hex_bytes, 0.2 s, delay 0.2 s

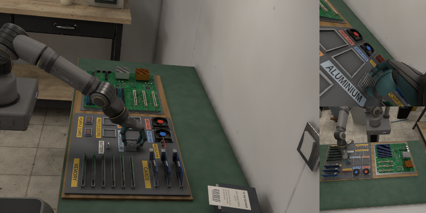R 9 759 1063, 0 100 1, 99 0 14, 27, tips 13 19 104, 20 59 105, 4 59 105. Base. Camera 798, 7 49 87, 99 -13 0

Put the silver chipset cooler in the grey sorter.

800800800800800800A337FF7BF801801828801800828802800800800
